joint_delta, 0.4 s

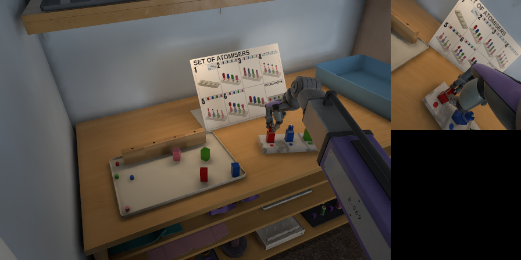R joints 39 97 116 12 -61 -20, 619 -401 893, 0 0 -100, 93 -37 0, 9, tips 15 34 122, 24 59 122, 6 58 122, -8 28 68, -17 30 58. Torso joints 522. Base. Camera 170 331 1466, 63 -52 -57, -66 -75 -5

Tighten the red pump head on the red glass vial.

R476501493393517678491t503525488i497488496m499489495r500500496l500501499 B500500500
